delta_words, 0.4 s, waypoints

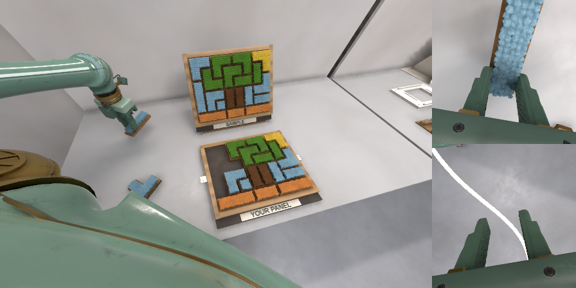R 492 343 -131, 1 100 0, 67 -1 74, 36. L -328 407 379, 0 100 0, 95 0 -32, 29. Base. Head 26 54. Camera 485, 0 81 58, 100 0 0

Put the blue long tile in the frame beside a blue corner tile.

R right 0 L right 88 near 42 cw 39 close 10 B500500500
